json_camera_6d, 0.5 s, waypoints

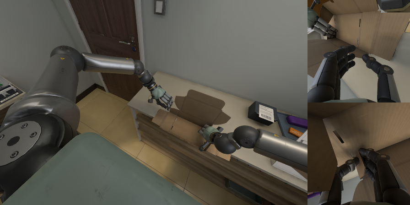R 312 177 660, 15 8 98, -76 -63 17, 0, tips 0 -6 141, 23 9 146, 0 7 147, -23 5 146. L 86 23 715, 59 73 34, -64 17 75, 17, tips 0 18 145, 23 -17 147, 0 -17 147, -23 -16 147. Base. Head 30 50. Camera 1449, 0 -64 -77
{"right": {"position": [0.312, 0.177, 0.660], "rotation": [-0.632, 0.774, 0.036, -0.759, -0.628, 0.169], "gripper": 0.000, "thumb": [0.000, -0.006, 0.141], "index": [0.023, 0.009, 0.146], "middle": [0.000, 0.007, 0.147], "ring": [-0.023, 0.005, 0.146]}, "left": {"position": [0.086, 0.023, 0.715], "rotation": [-0.489, 0.662, -0.568, -0.643, 0.165, 0.747], "gripper": 0.017, "thumb": [0.000, 0.018, 0.145], "index": [0.023, -0.017, 0.147], "middle": [0.000, -0.017, 0.147], "ring": [-0.023, -0.016, 0.147]}, "base": [0.000, 0.000, 0.000], "head": [0.525, 0.873]}

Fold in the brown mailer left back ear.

{"right": {"position": [0.313, 0.184, 0.668], "rotation": [-0.631, 0.775, 0.026, -0.761, -0.625, 0.176], "gripper": 0.000, "thumb": [0.000, 0.017, 0.127], "index": [0.023, -0.009, 0.138], "middle": [0.000, -0.013, 0.138], "ring": [-0.023, -0.012, 0.138]}, "left": {"position": [0.131, 0.003, 0.784], "rotation": [-0.488, 0.662, -0.570, -0.641, 0.171, 0.748], "gripper": 0.000, "thumb": [0.000, 0.011, 0.145], "index": [0.023, -0.006, 0.147], "middle": [0.000, -0.007, 0.147], "ring": [-0.023, -0.006, 0.147]}, "base": [0.000, 0.001, 0.001], "head": [0.525, 0.873]}
